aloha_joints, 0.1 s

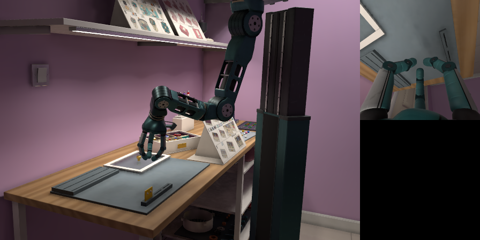R joints -11 12 98 -42 -111 -81, 460 3 123, 16 1 -99, 17 99 3, 18, tips 0 -17 152, 15 9 153, -15 9 152. Torso joints 772. Base. Camera 780 1248 489, -33 -93 -17, -94 33 2
[-0.199, 0.206, 1.704, -0.727, -1.941, -1.407, 0.12, 0.000, -0.017, 0.152, 0.015, 0.009, 0.153, -0.015, 0.009, 0.152, 0.772, 0.000, 0.000, 0.000]

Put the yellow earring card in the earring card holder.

[-0.315, 0.237, 1.663, -0.686, -1.939, -1.311, 0.12, 0.000, -0.017, 0.152, 0.015, 0.008, 0.153, -0.015, 0.008, 0.152, 0.772, 0.000, 0.000, 0.000]
